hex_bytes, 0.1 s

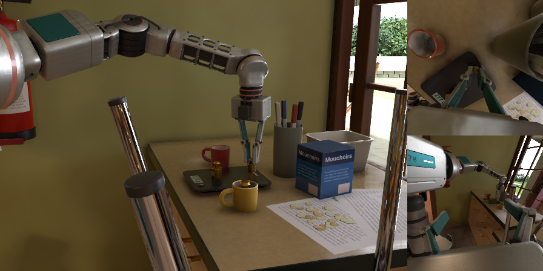R -305 149 476, 12 7 99, 93 -37 -9, 144. L 139 357 1219, 4 100 6, 86 0 -52, 14. Camera 421, 0 23 97, 100 0 0

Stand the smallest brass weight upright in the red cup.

8008008008008008000028097F77A68018007E3EF8
